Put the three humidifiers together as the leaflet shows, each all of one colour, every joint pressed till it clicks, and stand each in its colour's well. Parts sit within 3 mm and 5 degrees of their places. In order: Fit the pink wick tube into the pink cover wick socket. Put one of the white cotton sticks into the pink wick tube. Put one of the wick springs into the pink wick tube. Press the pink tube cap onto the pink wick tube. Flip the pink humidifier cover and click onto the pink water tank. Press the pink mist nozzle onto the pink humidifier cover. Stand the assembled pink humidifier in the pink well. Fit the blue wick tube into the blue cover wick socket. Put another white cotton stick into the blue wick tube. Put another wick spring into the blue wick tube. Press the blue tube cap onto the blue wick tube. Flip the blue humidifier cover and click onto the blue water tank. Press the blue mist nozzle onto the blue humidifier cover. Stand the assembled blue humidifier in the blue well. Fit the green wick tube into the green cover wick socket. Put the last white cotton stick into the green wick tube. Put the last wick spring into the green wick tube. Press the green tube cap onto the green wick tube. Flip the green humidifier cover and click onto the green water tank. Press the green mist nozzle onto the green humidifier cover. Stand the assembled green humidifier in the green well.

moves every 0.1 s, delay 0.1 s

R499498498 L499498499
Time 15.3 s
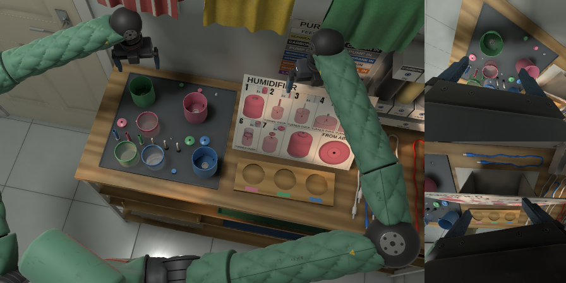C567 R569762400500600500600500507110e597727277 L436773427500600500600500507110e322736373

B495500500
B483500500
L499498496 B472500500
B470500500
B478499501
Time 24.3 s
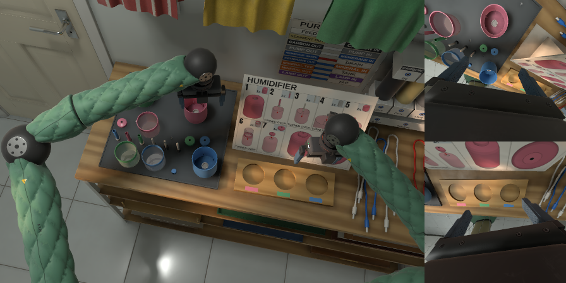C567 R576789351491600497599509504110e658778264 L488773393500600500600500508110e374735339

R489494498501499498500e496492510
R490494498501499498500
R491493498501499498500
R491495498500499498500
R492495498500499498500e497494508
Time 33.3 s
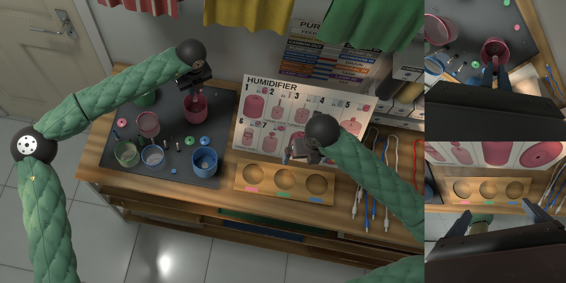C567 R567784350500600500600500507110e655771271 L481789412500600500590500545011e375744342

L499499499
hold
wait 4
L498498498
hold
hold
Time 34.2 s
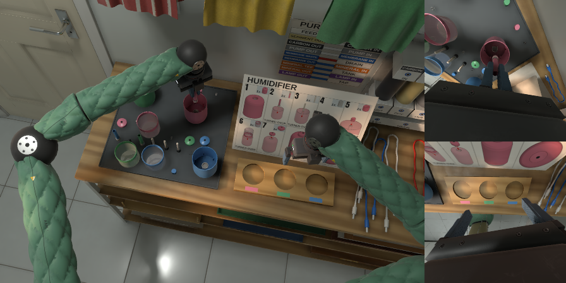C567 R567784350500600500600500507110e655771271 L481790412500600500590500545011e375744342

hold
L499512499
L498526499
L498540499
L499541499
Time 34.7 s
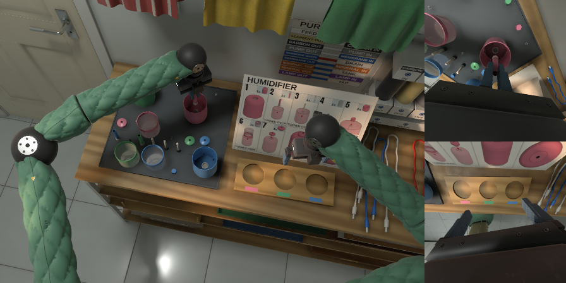C567 R567784350500600500600500507110e655771271 L481795412500600500590500545011e374747343

L499534499
L499520498
L499510498
L499507499
L500507499
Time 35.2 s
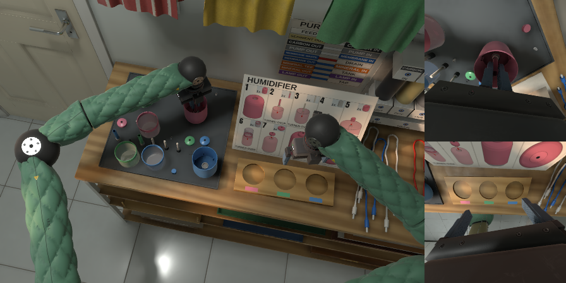C567 R567785350500600500600500507110e655771271 L481810412500600500590500544011e373755345

L500507499
L499507499
L499508499
L499504499
L499499499e507500502
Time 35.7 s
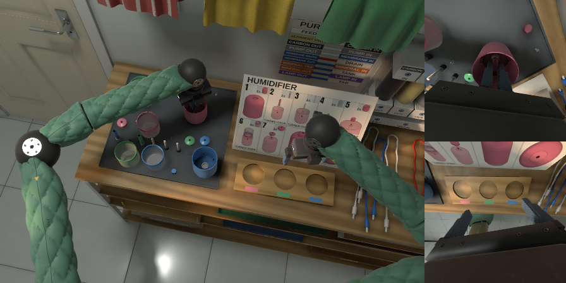C567 R567784349500600500600500507110e655771271 L481812412500600500590500545011e373756345

L499498499
hold
hold
L499498498500500500516
hold
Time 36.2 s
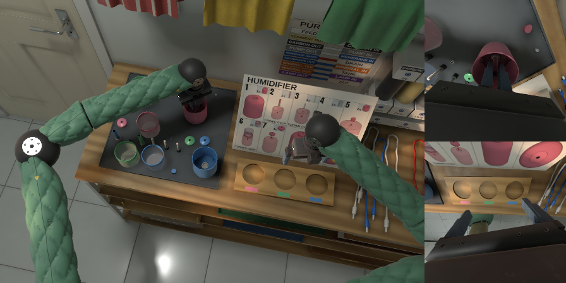C567 R567785350500600500600500507110e655771271 L481812412500600500590500545011e373755345

hold
hold
L500492499
L499480499
L495472490500502500500
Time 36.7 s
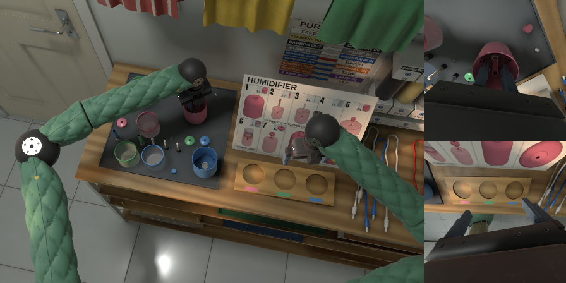C567 R567784350500600500600500507110e655771271 L481812412500600500590500545027e373754345

L488473473500506500500
L482479459500509500500
L479486453500509500500
L479493451500509500500e470497488
L479498451500509500500e470499487
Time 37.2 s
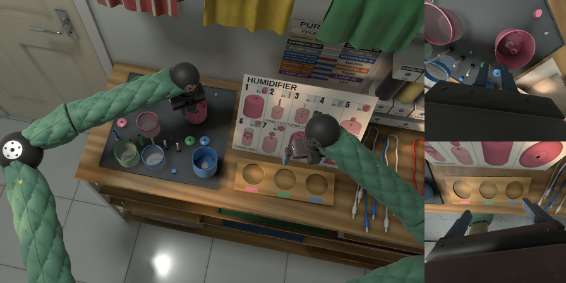C567 R567784350500600500600500507110e655771271 L475801398500600500594500535027e362749340

L481505454499509500500e473504489
L483514460499508500500
L487519471499506500500
L493516486499503500500
L498511496
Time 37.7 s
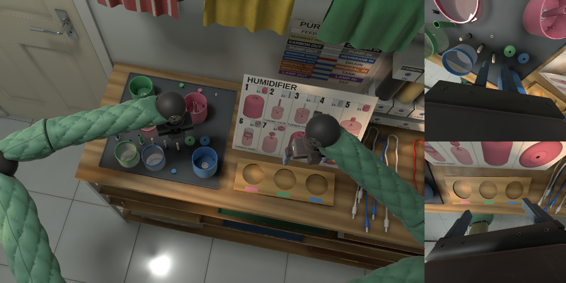C567 R567784350500600500600500507110e655772271 L466805377500600501598500521027e347750334

L500505499500501500500
hold
hold
hold
L499499499
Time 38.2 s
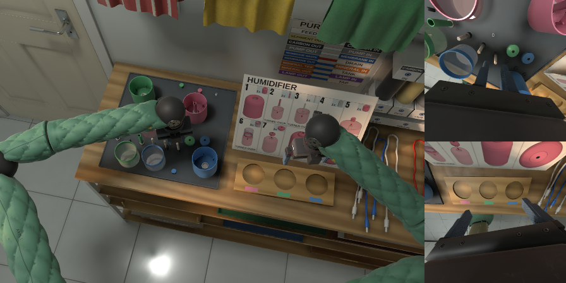C567 R567784350500600500600500507110e655772271 L466808376500600500598500520027e347752334

hold
hold
L499507499
L499515499
L499516499
L499510499
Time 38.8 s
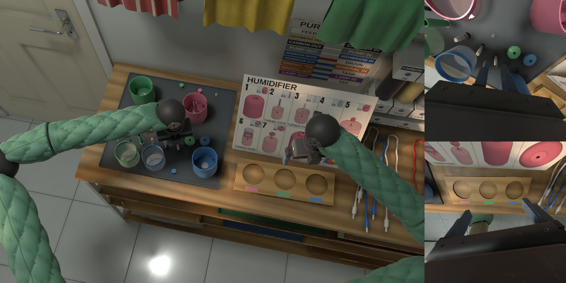C567 R567784350500600500600500507110e655772271 L466813377500600500598500520027e347754334

L500505498
hold
L499499499
hold
hold
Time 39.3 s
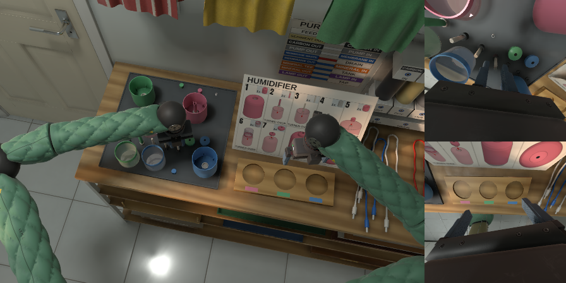C567 R567784350500600500600500507110e655772271 L466815376500600500598500520027e346755335

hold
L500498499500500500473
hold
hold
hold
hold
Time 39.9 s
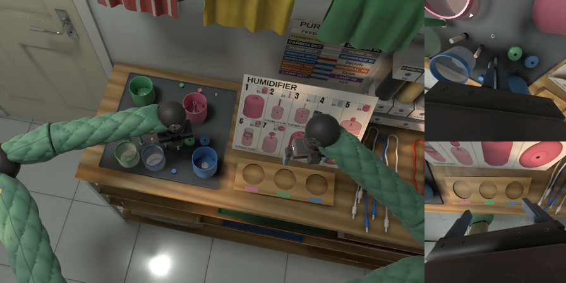C567 R567784350500600500600500507110e655772271 L466815376500600500598500520006e347755335

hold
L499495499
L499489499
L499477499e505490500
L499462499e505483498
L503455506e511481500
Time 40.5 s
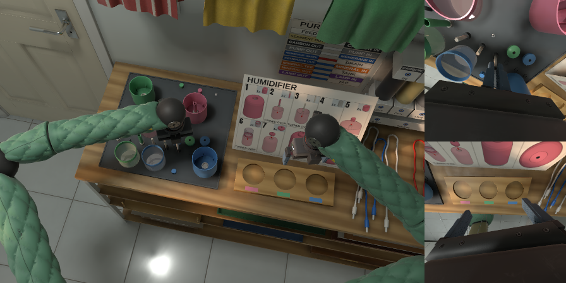C567 R567784350500600500600500507110e655771271 L466809377500600500598500520007e347753334

L508456518e520484505
L512463531e528489510
L516472539e533494513
L517480544e538497515
L519483545
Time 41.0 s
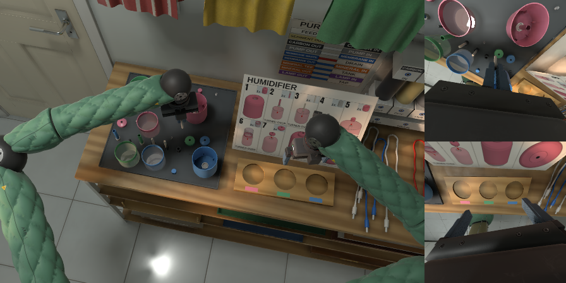C567 R567785350500600500600500507110e655771271 L472790391500600499598500520006e356744336

L518487543
L518490544
L513497534
L507503518
L501506506
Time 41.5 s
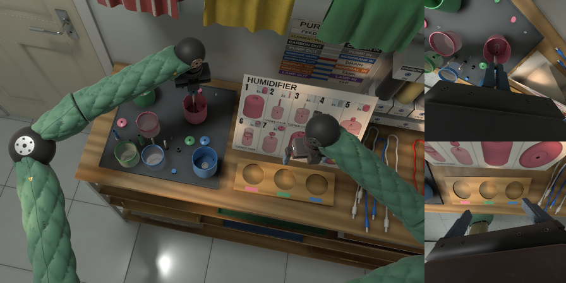C567 R567785350500600500600500507110e655771271 L481786411500600499598501520006e374744342

L498503500
L499501499
hold
L500499499
hold
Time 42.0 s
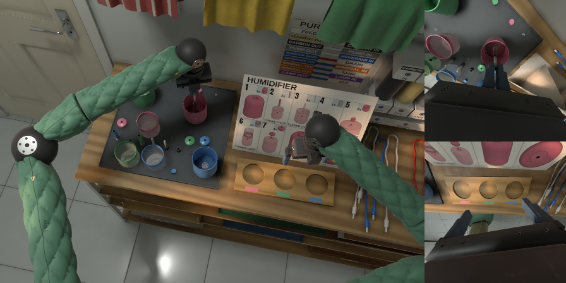C567 R567784350500600500600500507110e655771271 L481788412500600500598500520006e375745343

hold
L498505498
L499511497
L499513498
L499510499
L499513499
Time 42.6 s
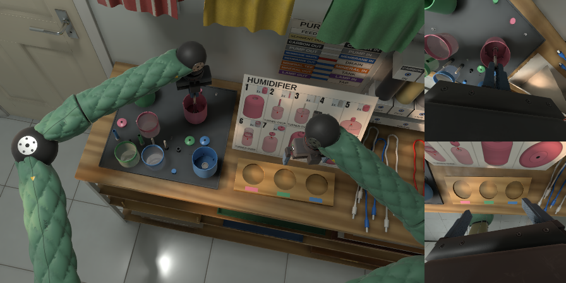C567 R567784350500600500600500507110e655771271 L481792412500600500598500520006e375747343

L499518498e503511504
L499522498e503512504
L499523499
L499520499500500499500
L499513499
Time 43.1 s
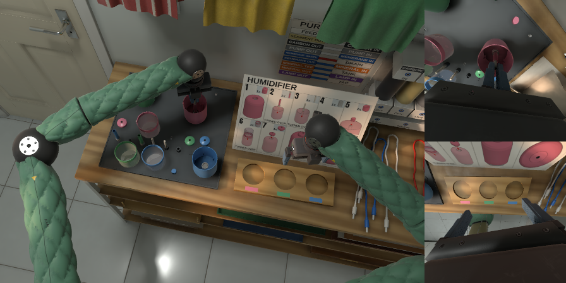C567 R567785350500600500600500507110e655771271 L481802412500600500598500520006e373751344

L499506499
hold
hold
hold
L500498499500500500515
hold
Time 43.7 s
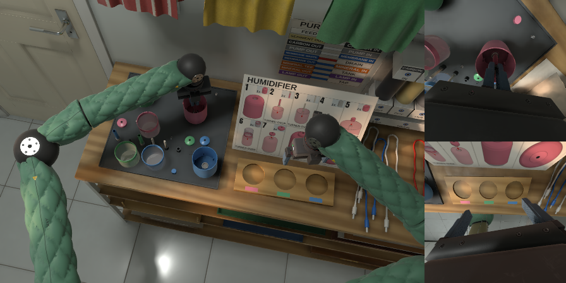C567 R567784350500600500600500507110e655771271 L481806412500600500598500520006e373753344

hold
hold
L496493496
L492485492501501500500
L484481483501502500500
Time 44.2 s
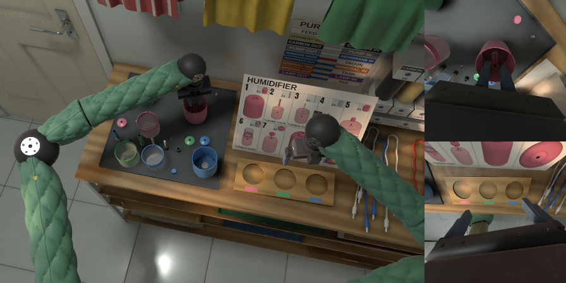C567 R567785350500600500600500507110e655771271 L481805412500600500598500520021e373753344

L474487471500504500500
L466495464499504500500
L464502462499505500500e461502485
L467512465499505500500e465508487
L471524468500505500500e468515489
